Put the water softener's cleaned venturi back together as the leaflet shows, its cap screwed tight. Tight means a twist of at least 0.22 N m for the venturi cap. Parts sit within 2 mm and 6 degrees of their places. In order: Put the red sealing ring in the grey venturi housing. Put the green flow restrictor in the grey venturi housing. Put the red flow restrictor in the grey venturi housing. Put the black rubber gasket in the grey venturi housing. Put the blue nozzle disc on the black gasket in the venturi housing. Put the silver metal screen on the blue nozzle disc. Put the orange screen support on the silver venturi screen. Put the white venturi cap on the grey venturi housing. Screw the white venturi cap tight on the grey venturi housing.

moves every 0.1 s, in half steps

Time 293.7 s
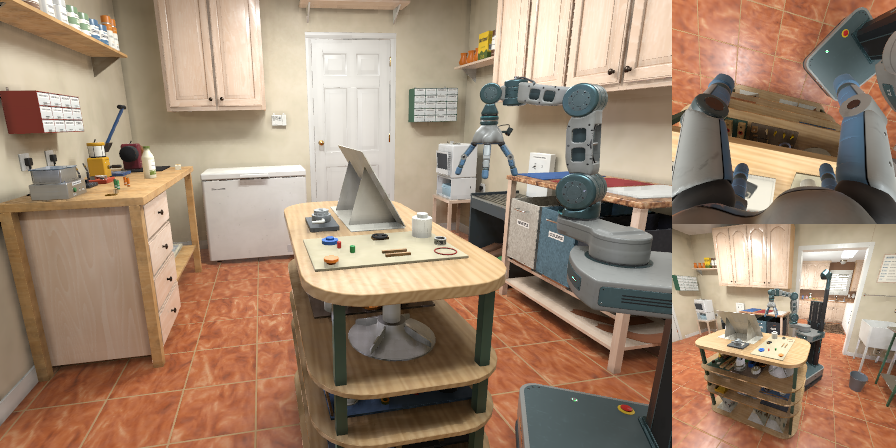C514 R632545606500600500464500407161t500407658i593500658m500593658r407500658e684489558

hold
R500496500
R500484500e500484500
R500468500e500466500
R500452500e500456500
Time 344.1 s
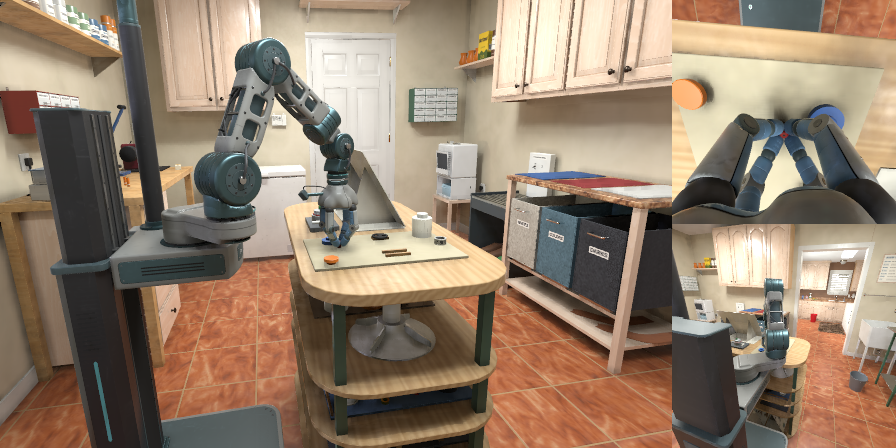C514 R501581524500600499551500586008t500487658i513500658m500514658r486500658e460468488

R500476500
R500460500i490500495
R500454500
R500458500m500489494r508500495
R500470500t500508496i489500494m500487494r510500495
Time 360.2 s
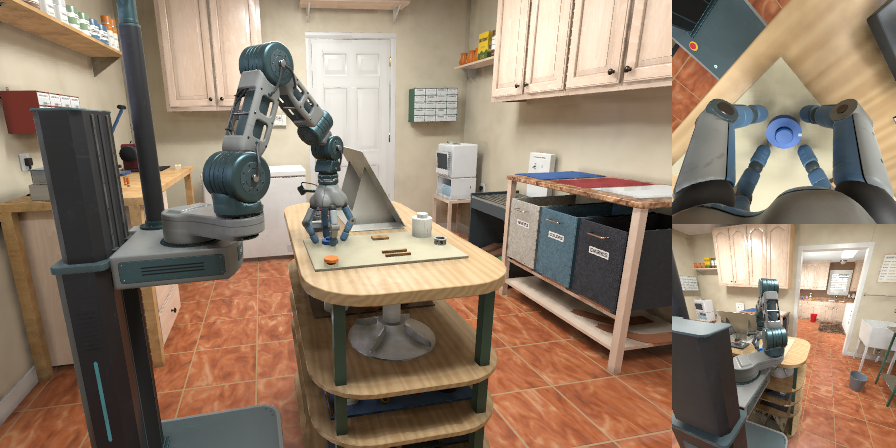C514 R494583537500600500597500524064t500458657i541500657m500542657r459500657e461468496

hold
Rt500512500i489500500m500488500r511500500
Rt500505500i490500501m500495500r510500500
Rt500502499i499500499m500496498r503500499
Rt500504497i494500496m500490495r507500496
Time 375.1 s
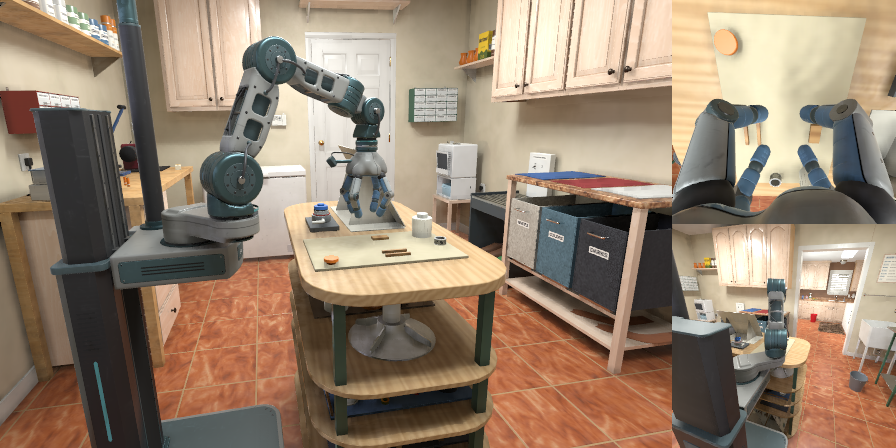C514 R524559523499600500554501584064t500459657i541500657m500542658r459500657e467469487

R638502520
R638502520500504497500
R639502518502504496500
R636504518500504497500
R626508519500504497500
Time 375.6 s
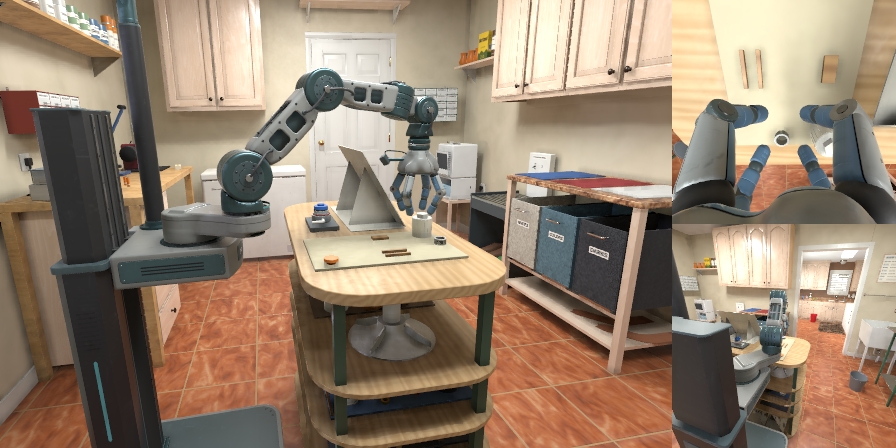C514 R559559527498600500557501582064t500459657i541500657m500542658r459500657e494485500

R607514518500504497500
R569530511
R535546509
R514554506
R504552504
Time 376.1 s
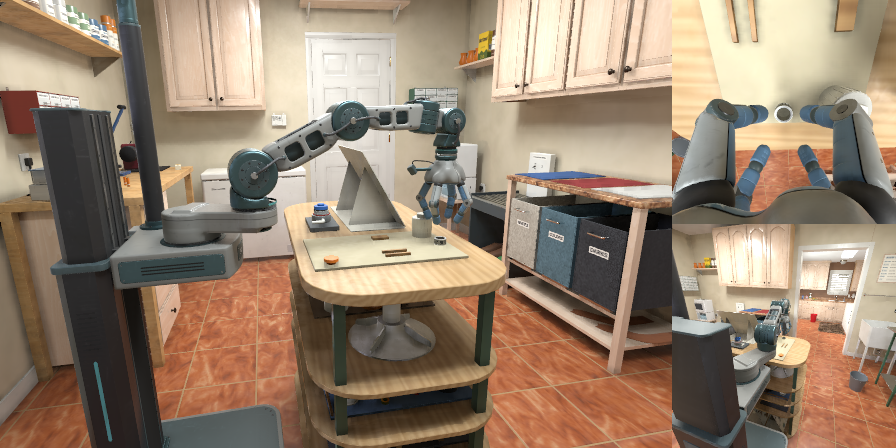C514 R575568529499600500559500581064t500459657i541500657m500542658r459500657e507500508

R500536503
R501516501
hold
hold
hold
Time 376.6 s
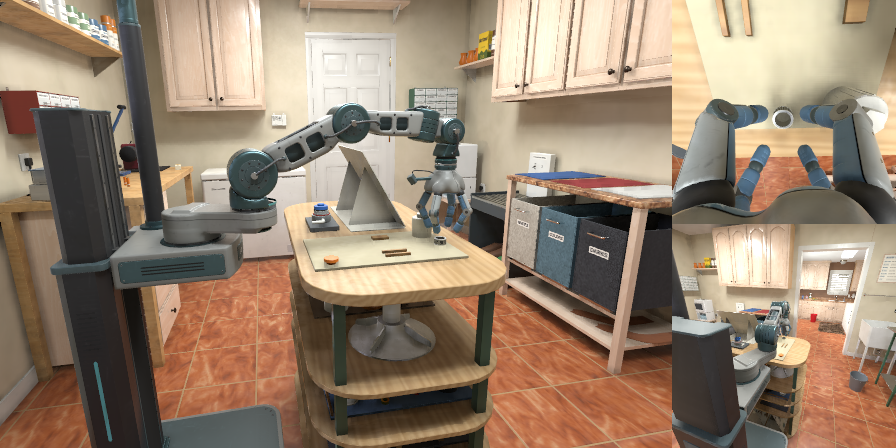C514 R575573529500600500559500581064t500459657i541500657m500542658r459500657e507501508

hold
R496506498t500504500i496500500m500495500r505500500
R492514497
R492526497t500504500i496500500m500495500r505500500e495502491
R496534498t500504500i496500500m500495500r505500500e499510493
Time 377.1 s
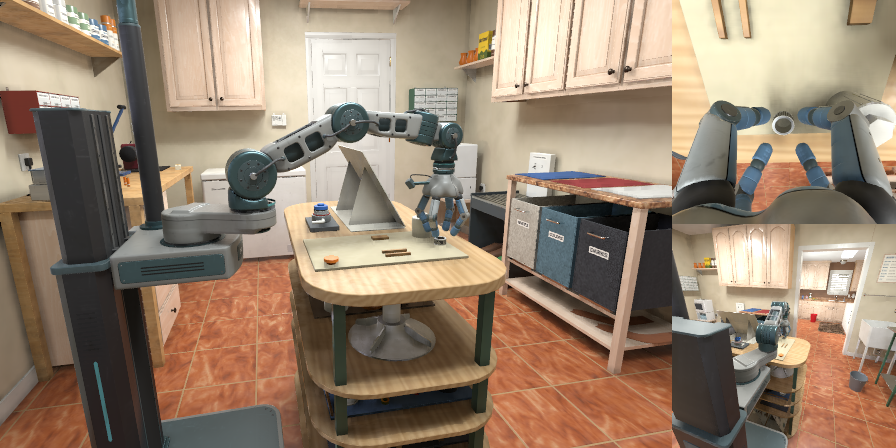C514 R574577529500600500559500581055t500463657i537500657m500537657r464500657e506501507

R499536499t500504500i496500500e502514496
R500528500t500501500i498500500m500497499r503500499
R500514500t500504499i493500498m500492498r508500498
R500504500t500501500i499500500m500498500r502500500
Rt500503499i495500499m500495499r505500499
Rt500499501i502500501m500504501r496500501
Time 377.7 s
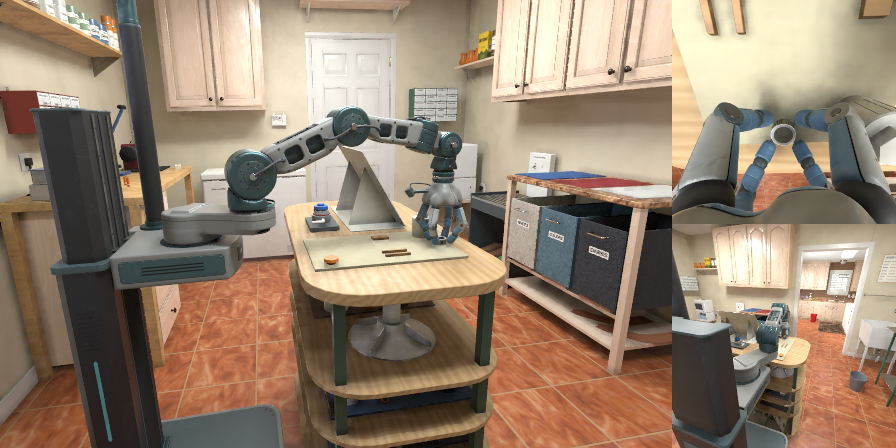C514 R574582529500600500559500581043t500468656i531500656m500529656r471500656e507503506

Ri502500501
Rt500509501i491500501m500490501r509500501
Rt500512501m500489501r510500501
Rt500513500i489500500m500488500r512500500
Rt500502499i498500499m500497499r502500499
Rt500504497i494500497m500493496r506500497
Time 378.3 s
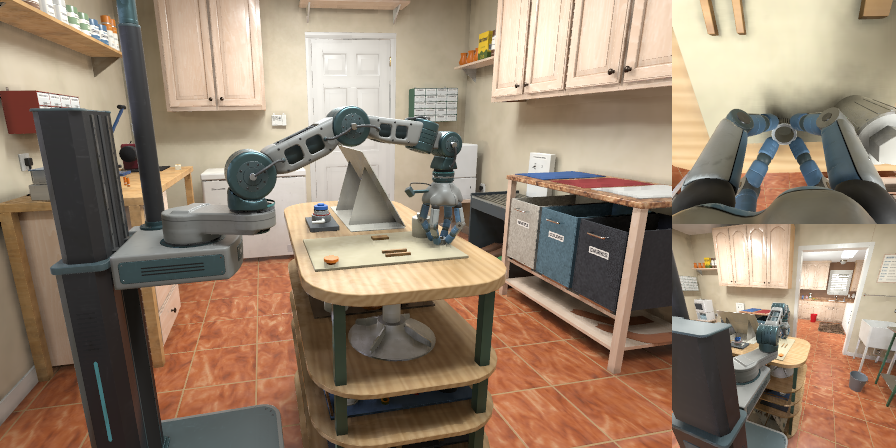C514 R574582528500600500559500581029t500476659i525500658m500524659r476500658e507503506

Rt500507495i489500494m500488493r511500494
R500496500t500508496m500487494r512500494
R500488500r511500495
R500474500
R500460500
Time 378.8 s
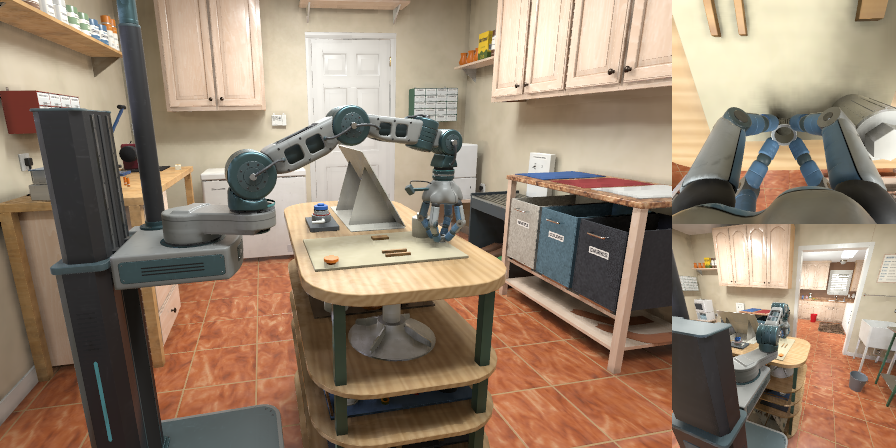C514 R574579529500600500559500581027t500477657i524500657m500523657r477500657e506502506

R500454500
R500458500
R500470500
hold
hold
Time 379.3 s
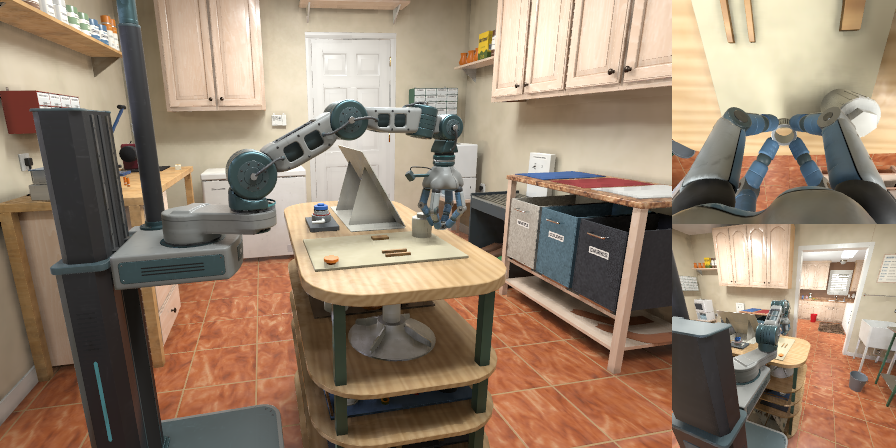C514 R574570528500600500559500581027t500477657i524500657m500523657r477500657e506499506

R500500500
hold
R500494500
R499470501
R490444501
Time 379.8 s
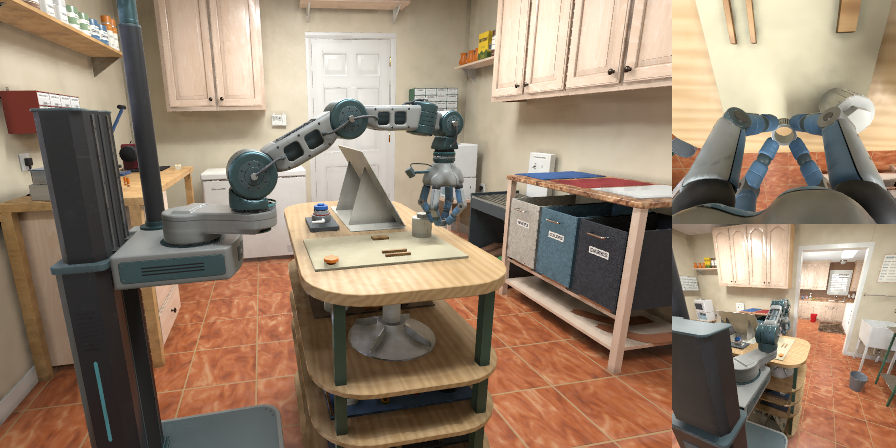C514 R574566529500600500559500581027t500477657i524500657m500523657r477500657e505499507

R455440497
R411454493
R382472490e408412451
R372488491e401424449
R367498492e404436452
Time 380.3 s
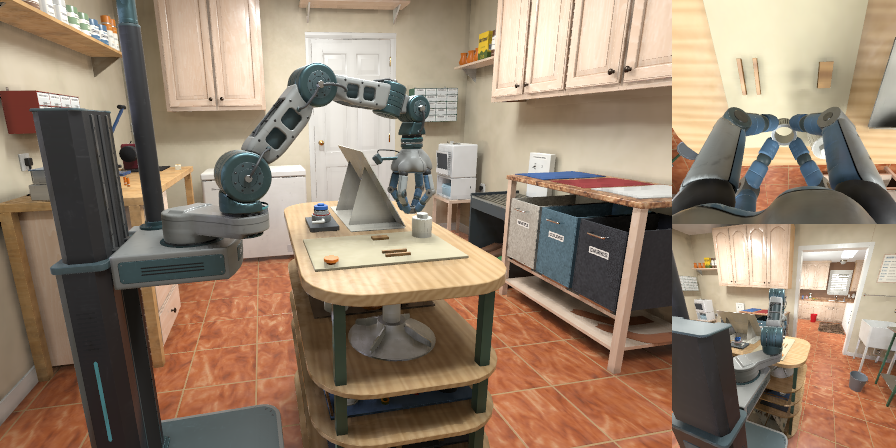C514 R548558527501600500559499581027t500477657i524500657m500523657r477500657e487480498

R366498493
R366498493
R367498492
R369498494
R368498499
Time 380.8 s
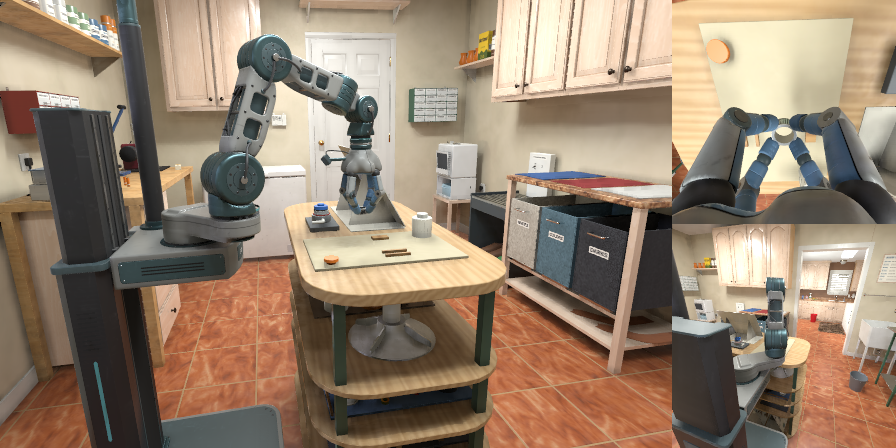C514 R514558525501600500559499581027t500477657i524500657m500523657r477500657e462467486

R372498515
R376498535
R391498564499498501500
R411498590
R442500613
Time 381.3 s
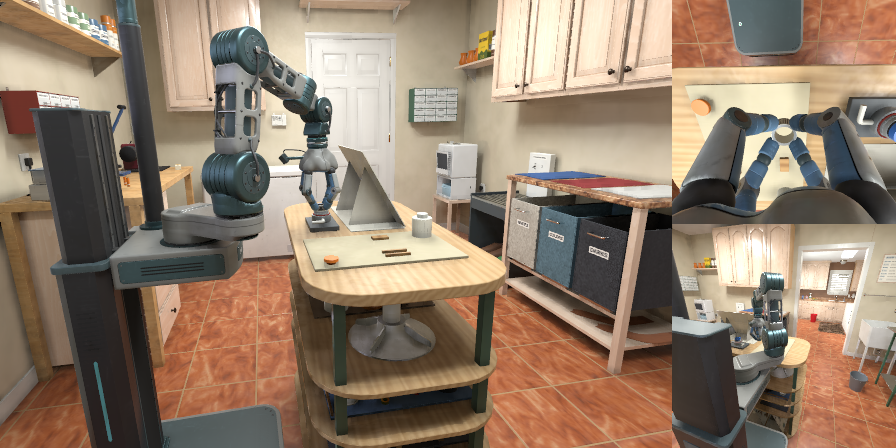C514 R486557540501600500558499581027t500477657i524500657m500523657r477500657e450463483

R467500626
R488500631
R502498632
R509498631e533530607
R511500630
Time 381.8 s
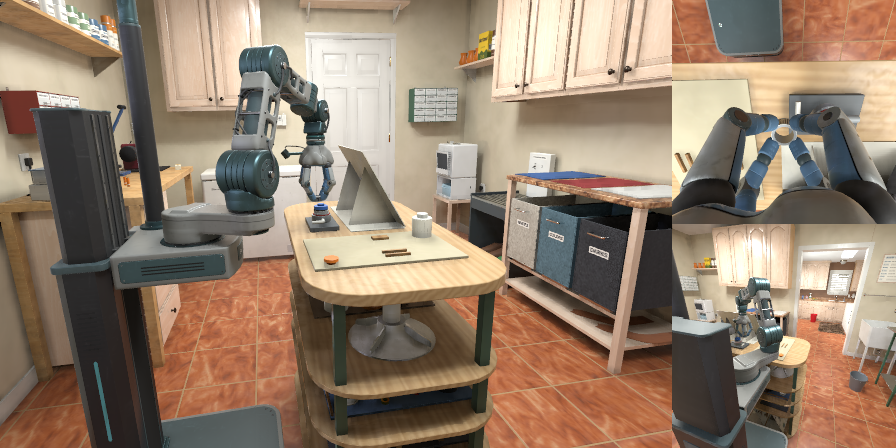C514 R484557574500600499558501581027t500477657i524500657m500523657r477500657e458467509

R507502619
R508504605
R506516573
R505528539
R502524514
